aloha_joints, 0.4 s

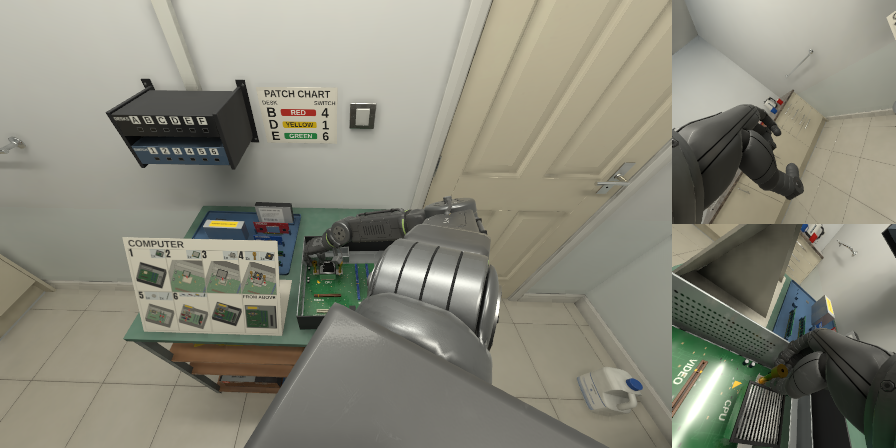R joints -15 65 -16 84 89 -23 -33, 396 -462 80, 1 1 -100, 96 27 1, 13, tips 13 27 105, 20 54 106, 5 52 106, -8 34 55, -18 33 50. L joints 13 53 -8 126 29 -64 27, 530 300 378, 41 8 -91, -90 15 -40, 28, tips 13 -11 91, 13 -67 92, 5 -36 62, -8 -34 55, -18 -33 50. Torso joints 922. Base. Head -60 46. Camera 93 -71 773, 35 -61 -72, -87 -50 0
[0.225, 0.932, -0.140, 2.206, 0.510, -1.123, 0.463, 0.35, 0.013, -0.011, 0.091, 0.013, -0.067, 0.092, 0.005, -0.036, 0.062, -0.008, -0.034, 0.055, -0.018, -0.033, 0.050, -0.255, 1.129, -0.287, 1.467, 1.546, -0.400, -0.573, 0.16, 0.013, 0.027, 0.105, 0.020, 0.054, 0.106, 0.005, 0.052, 0.106, -0.008, 0.034, 0.055, -0.018, 0.033, 0.050, 0.922, 0.000, 0.000, 0.000, -1.051, 0.799]

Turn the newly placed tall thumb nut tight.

[0.228, 0.933, -0.139, 2.203, 0.515, -1.123, 0.461, 0.35, 0.013, -0.011, 0.091, 0.013, -0.067, 0.092, 0.005, -0.036, 0.062, -0.008, -0.034, 0.055, -0.018, -0.033, 0.050, -0.356, 0.729, 0.093, 1.685, 0.389, -0.768, 0.593, 0.00, 0.014, 0.039, 0.100, 0.019, 0.048, 0.104, 0.005, 0.045, 0.103, -0.008, 0.034, 0.052, -0.017, 0.034, 0.047, 0.920, 0.000, 0.000, 0.000, -1.049, 0.799]
